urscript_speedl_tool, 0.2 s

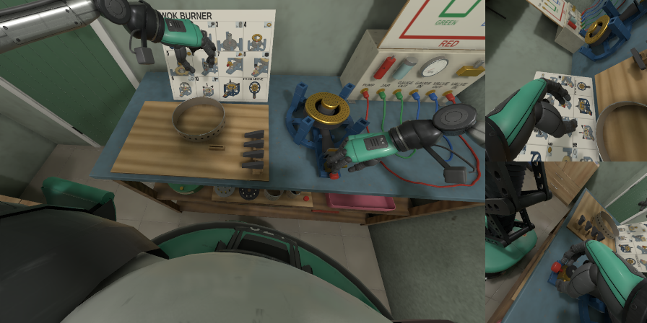R 287 437 203, 0 100 1, -100 0 6, 35, tips 15 22 125, 24 71 125, 6 73 126, -10 40 66, -21 39 59. L -132 289 479, 5 94 35, -93 17 -33, 40, tips 15 -19 124, 24 -75 126, 6 -75 125, -10 -40 66, -22 -39 59. Base. Head 14 57. Camera 512, -2 88 47, 100 2 0

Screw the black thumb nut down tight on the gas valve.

speedl(in_tool([-0.093, 0.006, 0.001, 0.00, 0.00, 0.00]), a=5) # right
rq_move(166) # right
set_thumb([-0.005, -0.008, 0.000]) # right
set_index([0.000, 0.000, 0.000]) # right
set_middle([0.001, 0.006, 0.003]) # right
set_ring([0.000, 0.000, 0.000]) # right
set_little([0.000, 0.000, 0.000]) # right
speedl(in_tool([0.000, 0.000, 0.000, 0.00, 0.00, 0.00]), a=5) # left
rq_move(148) # left
set_thumb([0.000, 0.000, 0.000]) # left
set_index([0.000, 0.000, 0.000]) # left
set_middle([0.000, 0.000, 0.000]) # left
set_ring([0.000, 0.000, 0.000]) # left
set_little([0.000, 0.000, 0.000]) # left
set_base([-0.002, 0.001, 0.00])
set_head([0.00, 0.00])
